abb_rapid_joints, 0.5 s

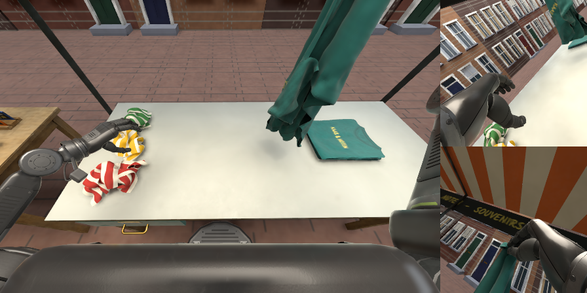R joints 101 38 -13 82 73 -63 3, 463 -271 1681, 79 55 -26, 22 15 96, 0, tips 14 40 125, 21 52 126, 4 54 127, -13 47 122, -27 49 109. L joints -25 57 23 121 97 -34 -37, 403 322 1042, 47 -32 -82, -68 46 -57, 70, tips 15 -4 124, 21 -89 125, 4 -89 125, -12 -90 121, -27 -91 109. Torso joints 382. Base. Head 0 54. Camera 64 1 1464, 59 0 -81, 0 -100 0
T_ROB_R: MoveAbsJ [100.8,38.0,-12.6,82.3,73.2,-62.8,2.7], vmax, fine, tool0;
T_ROB_R: g_MoveTo 0.0;
T_ROB_R: Set_thumb [14.1,39.7,125.1];
T_ROB_R: Set_index [20.9,52.3,126.2];
T_ROB_R: Set_middle [3.8,54.0,127.1];
T_ROB_R: Set_ring [-12.5,47.2,121.9];
T_ROB_R: Set_little [-27.4,48.5,109.5];
T_ROB_L: MoveAbsJ [-25.2,57.1,23.3,120.7,97.0,-34.3,-37.1], vmax, fine, tool0;
T_ROB_L: g_MoveTo 70.0;
T_ROB_L: Set_thumb [15.3,-4.5,124.0];
T_ROB_L: Set_index [20.9,-89.4,125.0];
T_ROB_L: Set_middle [4.0,-89.5,125.5];
T_ROB_L: Set_ring [-12.3,-89.9,121.3];
T_ROB_L: Set_little [-27.1,-90.5,108.7];
Set_torso [381.8];
Set_base [0.0,0.0,0.0];
Set_head [-0.1,54.0];

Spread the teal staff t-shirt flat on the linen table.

T_ROB_R: MoveAbsJ [100.7,36.3,-14.1,84.3,70.3,-61.8,5.8], vmax, fine, tool0;
T_ROB_R: Set_thumb [19.5,74.1,108.6];
T_ROB_R: Set_index [18.6,31.6,117.4];
T_ROB_R: Set_middle [4.7,42.3,120.9];
T_ROB_R: Set_ring [-12.5,47.1,121.8];
T_ROB_R: Set_little [-27.5,48.5,109.4];
T_ROB_L: MoveAbsJ [-25.2,57.1,23.3,120.7,97.0,-34.3,-37.0], vmax, fine, tool0;
T_ROB_L: g_MoveTo 69.8;
T_ROB_L: Set_thumb [15.3,-4.7,124.1];
T_ROB_L: Set_index [20.5,-89.2,125.5];
T_ROB_L: Set_middle [4.0,-89.5,125.4];
T_ROB_L: Set_little [-27.1,-91.6,108.4];
Set_base [-2.0,-21.7,0.1];
